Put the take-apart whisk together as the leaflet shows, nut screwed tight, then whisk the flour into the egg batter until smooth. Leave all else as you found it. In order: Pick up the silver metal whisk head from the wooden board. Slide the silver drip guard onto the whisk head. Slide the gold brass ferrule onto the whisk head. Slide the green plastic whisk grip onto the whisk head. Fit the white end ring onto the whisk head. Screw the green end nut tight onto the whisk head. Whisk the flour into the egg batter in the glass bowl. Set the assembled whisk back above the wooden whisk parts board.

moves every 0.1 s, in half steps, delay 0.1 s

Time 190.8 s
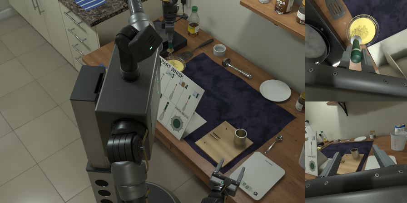C548 R576839471548501588588500452080e493827373 L518836674501600500494500400024e472732652

L503504503
hold
hold
hold
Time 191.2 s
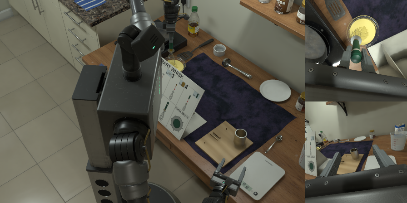C548 R577839472548501588588500452080e493827373 L519837674501600500494500400024e473732652

hold
hold
hold
hold
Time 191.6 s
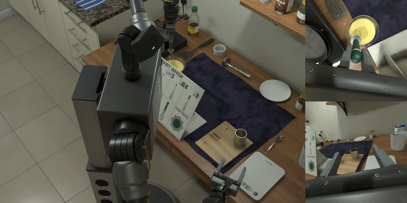C548 R577839472548501588588500452080e493827373 L519837674501600500494500400024e473732652

L466498454
L449498411
L510498406e485498496
L588496441e551528521
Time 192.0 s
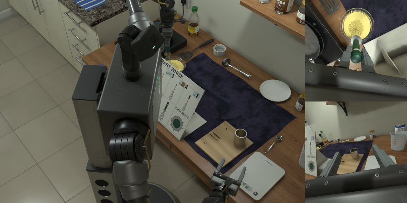C548 R577839472548501588588500452080e493827373 L514837662501600501494501400024e467729650

L601500530
L555504603
L457502596
L385498532e426470476
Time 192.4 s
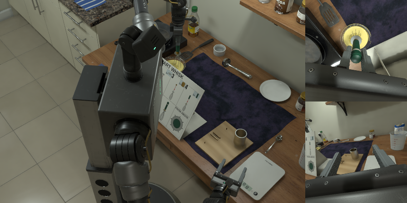C548 R578839472548501588588501452080e493827373 L528837671500600499494499400024e478734654

L404494438
L485492382
L577496426
L618502513
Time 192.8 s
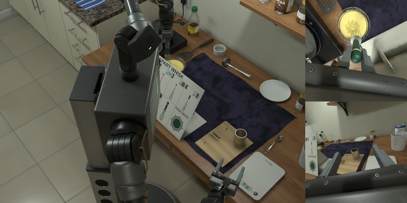C548 R576839471548501588588500452080e493827373 L518836659501600501494501400024e470730651

L564506590e555528519
L473504611e496508502
L398496541e436476480
L388492449
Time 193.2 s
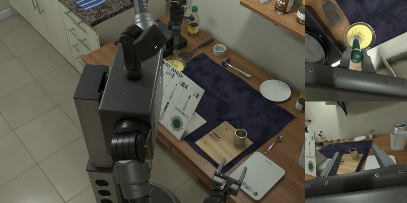C548 R578839472548502588588500452080e493827373 L519838674500600499494499400024e473732652

L472494394
L567496405500500500500
L609502495
L583506583
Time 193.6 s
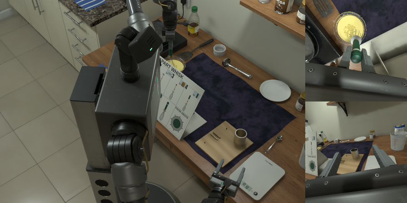C548 R577839471548501588588500452080e493827373 L521836658501600501493501400024e469730651

L488504606e511506504
L401498564e443484484
L392492469
L446492393
